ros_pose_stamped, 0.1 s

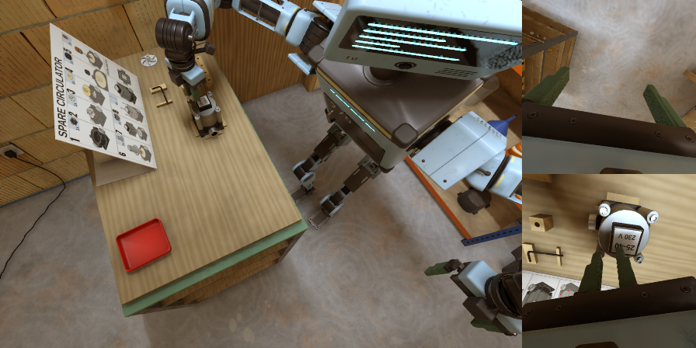R 463 -364 171, 0 0 -100, -19 98 0, 21. L 307 463 232, 0 0 -100, 0 100 0, 110. Base. Camera 646 215 838, -26 -32 -91, -81 59 3
right_pose: {position: {x: 0.4632, y: -0.3638, z: 0.1706}, orientation: {x: 0.096, y: -0.995, z: -0.002, w: 0.001}}
right_gripper: {position: 0.0209}
left_pose: {position: {x: 0.3068, y: 0.4630, z: 0.2316}, orientation: {x: 0.000, y: 1.000, z: 0.000, w: 0.001}}
left_gripper: {position: 0.1100}
base: {forward: 0.0000, left: 0.0000, turn_left: 0.000}

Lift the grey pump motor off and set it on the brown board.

right_pose: {position: {x: 0.4488, y: -0.3417, z: 0.1656}, orientation: {x: -0.070, y: -0.998, z: -0.002, w: 0.001}}
right_gripper: {position: 0.0599}
left_pose: {position: {x: 0.3068, y: 0.4631, z: 0.2313}, orientation: {x: 0.000, y: 1.000, z: 0.000, w: 0.001}}
base: {forward: -0.0001, left: -0.0001, turn_left: 0.000}
